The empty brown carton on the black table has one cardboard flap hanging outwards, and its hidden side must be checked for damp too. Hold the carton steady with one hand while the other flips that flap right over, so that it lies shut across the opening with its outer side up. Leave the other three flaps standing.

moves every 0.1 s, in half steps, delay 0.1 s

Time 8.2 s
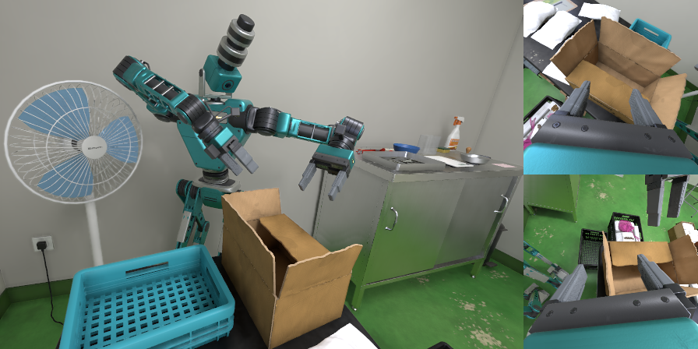C518 R492550419570571505544463419094e396493459 L538553396454568443422500563076e582535496

R489476497 L515486508
R496488499 L507494502
hold
R500500500
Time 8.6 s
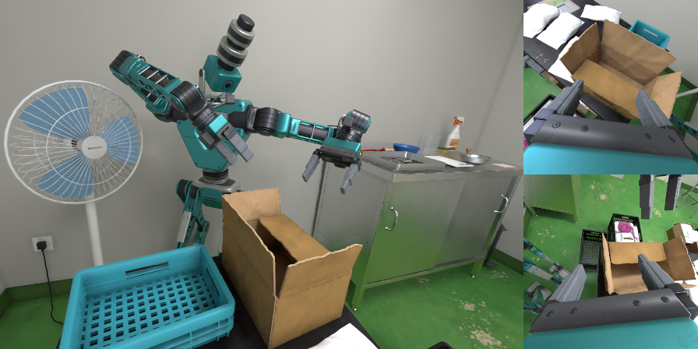C518 R489544418570571505544463419094e394490461 L542549398454568443422500563094e581536497

hold
hold
hold
hold
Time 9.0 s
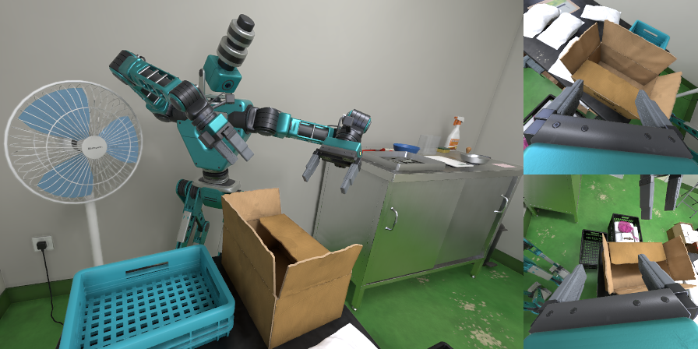C518 R489543418570571506544463419094e394490461 L541549397454568443422500563094e581535497

hold
hold
hold
hold
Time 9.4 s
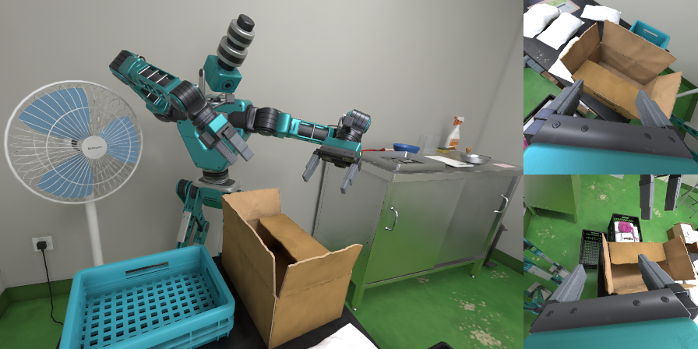C518 R489544418570571506544463419094e394490461 L541549397454568443422500563094e581535497

done
